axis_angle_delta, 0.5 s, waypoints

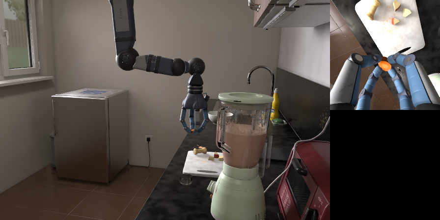R 216 -184 959, 0 0 -100, -48 -88 0, 25, tips 0 -22 146, 19 0 146, 0 19 146, -19 0 146. Base. Camera -566 -1031 1271, 59 78 -20, 80 -60 1

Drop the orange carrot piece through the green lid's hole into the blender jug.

position: -3.1 -7.5 7.7; rotation: -0.13 -0.18 -0.98 31.6; gripper: 1.0; thumb: 0.0 0.7 -0.3; index: -1.1 0.0 -0.5; middle: -0.1 -1.0 -0.4; ring: 1.3 0.0 -0.6
base: 0.0 0.0 0.0
